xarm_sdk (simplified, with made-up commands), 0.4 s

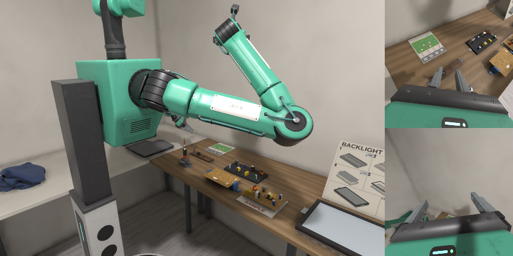R 476 -218 745, 83 55 -7, 55 -84 0, 110. L 637 234 199, 51 -50 -70, -71 -71 0, 32. Base. Camera -336 -841 690, 64 70 -31, 73 -68 -3
right.set_servo_cartesian([476.2, -218.3, 745.2, -177.2, -85.9, 30.5])
right.set_gripper_position(850)
left.set_servo_cartesian([637.5, 233.7, 199.3, -180.0, -45.5, -44.9])
left.set_gripper_position(248)
base.move(0.0, 0.0, 0.0)

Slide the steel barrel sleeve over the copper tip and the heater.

right.set_servo_cartesian([476.4, -218.3, 745.2, -177.6, -85.9, 30.9])
left.set_servo_cartesian([658.4, 271.7, 114.4, -180.0, -45.5, -44.8])
base.move(0.1, 0.1, 0.0)
